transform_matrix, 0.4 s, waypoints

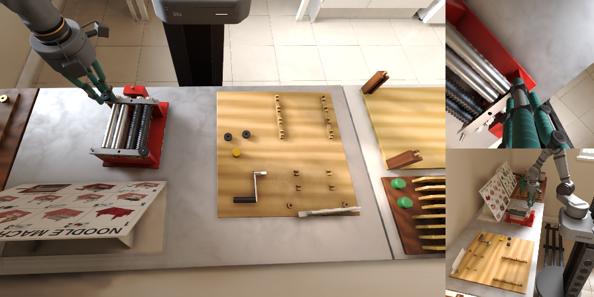R 384 -237 121, 1 0 -100, -3 -100 0, 24. Base. Camera 764 80 632, -37 3 -93, 3 100 2
matrix: 1.000 -0.025 0.007 0.384 -0.025 -1.000 -0.001 -0.237 0.007 0.001 -1.000 0.121; gripper: 0.024
base: 0.000 0.000 0.000

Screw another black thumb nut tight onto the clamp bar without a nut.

matrix: 0.622 -0.783 0.009 0.384 -0.783 -0.622 0.005 -0.237 0.002 -0.010 -1.000 0.120; gripper: 0.019
